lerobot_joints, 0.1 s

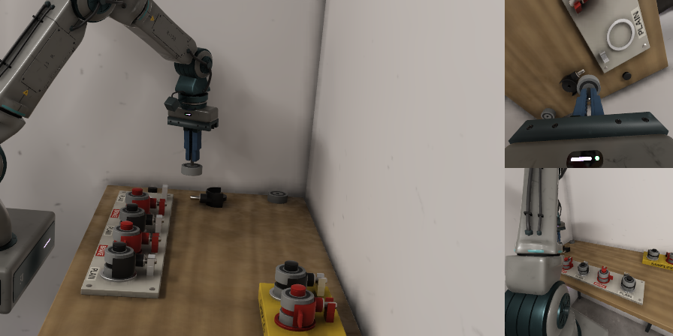R joints -24 28 25 96 -12 54 -13, 455 368 116, 5 9 -99, -91 42 -1, 6. Torso joints 464. Camera 534 -1404 543, 4 97 -24, 100 -2 8
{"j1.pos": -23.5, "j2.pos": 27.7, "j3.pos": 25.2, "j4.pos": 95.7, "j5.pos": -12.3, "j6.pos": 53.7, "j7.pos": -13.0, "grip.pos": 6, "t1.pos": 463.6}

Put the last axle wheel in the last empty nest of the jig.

{"j1.pos": -22.5, "j2.pos": 20.1, "j3.pos": 26.8, "j4.pos": 106.6, "j5.pos": -9.6, "j6.pos": 50.4, "j7.pos": -12.0, "grip.pos": 0, "t1.pos": 463.6}
